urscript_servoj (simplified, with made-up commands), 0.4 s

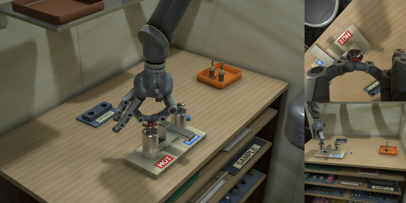R joints -4 46 2 108 -5 27 -48, 584 58 146, 5 4 -100, 71 70 6, 0, tips 0 -11 154, 30 104 173, 0 5 157, -30 101 173. Torso joints 909. Camera -88 923 860, 53 -68 -51, -79 -61 0
servoj([-0.0692, 0.8023, 0.0299, 1.8799, -0.0941, 0.4776, -0.8328])
rq_move(255)
set_thumb([0.000, -0.011, 0.154])
set_index([0.030, 0.104, 0.173])
set_middle([0.000, 0.005, 0.157])
set_ring([-0.030, 0.101, 0.173])
set_torso([0.909])

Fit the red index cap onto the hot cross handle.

servoj([-0.0655, 0.7987, 0.0317, 1.8794, -0.0976, 0.4873, -0.8371])
set_thumb([0.000, 0.008, 0.144])
set_index([0.030, 0.109, 0.170])
set_middle([0.000, -0.024, 0.135])
set_ring([-0.030, 0.095, 0.176])
set_torso([0.908])
